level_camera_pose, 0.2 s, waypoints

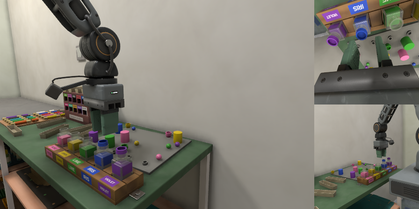R -127 128 416, 0 100 0, -73 0 68, 34. Base. Camera 250, 0 18 98, 100 1 0
R468532354500600500427500568034 B500500500

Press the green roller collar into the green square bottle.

R471534366499600500429500571034
